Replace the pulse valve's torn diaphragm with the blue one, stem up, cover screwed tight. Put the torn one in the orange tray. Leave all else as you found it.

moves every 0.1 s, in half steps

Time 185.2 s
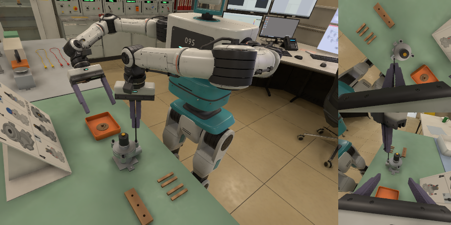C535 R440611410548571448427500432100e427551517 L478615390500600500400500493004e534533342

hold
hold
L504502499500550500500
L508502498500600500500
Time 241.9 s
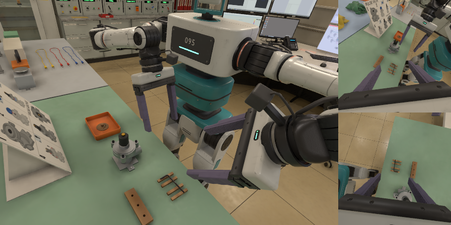C535 R502597372522594474424500435099e438552444 L523577326456571554538460583100e614541332

done
